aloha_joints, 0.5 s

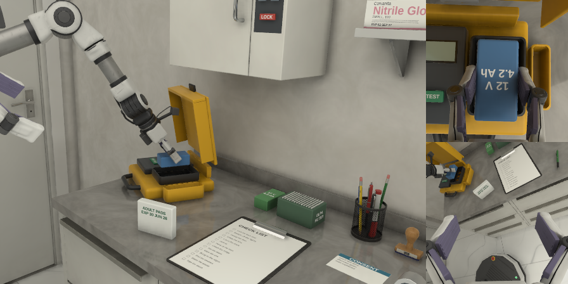R joints 170 39 116 30 -27 116, 545 -273 1317, 53 66 -54, 52 -75 -41, 96. L joints 121 21 88 64 12 112, 705 446 1022, 55 22 -81, 37 -93 -1, 51. Torso joints 778. Camera 790 -852 1446, 3 96 -28, 100 -2 4
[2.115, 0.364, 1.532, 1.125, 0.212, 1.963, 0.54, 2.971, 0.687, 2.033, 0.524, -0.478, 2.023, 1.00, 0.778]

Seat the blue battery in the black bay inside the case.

[2.043, 0.353, 1.469, 1.107, 0.189, 2.007, 0.38, 2.972, 0.689, 2.034, 0.520, -0.478, 2.026, 1.00, 0.778]
